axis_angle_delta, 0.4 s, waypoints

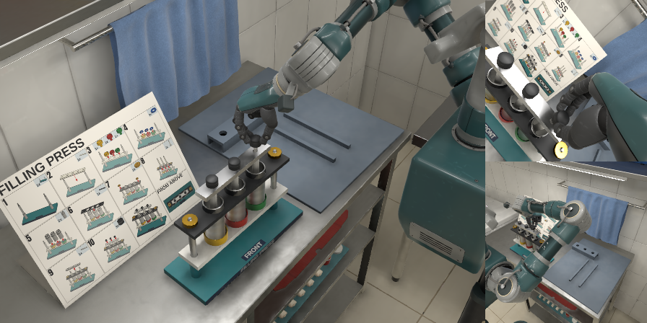R 434 127 284, 0 0 -100, 94 33 0, 16, tips 15 30 124, 24 61 125, 6 62 125, -10 43 56, -22 41 51. Base. Camera -121 808 1036, 48 -55 -68, -76 -65 -1

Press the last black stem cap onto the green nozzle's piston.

position: 0.0 0.0 -1.0; gripper: 0.1; thumb: 0.2 2.3 -0.8; index: -0.2 -1.3 -0.5; middle: 0.0 -1.0 -0.4; ring: 0.0 0.0 0.0; little: 0.0 0.0 0.0
base: 0.0 0.0 0.0
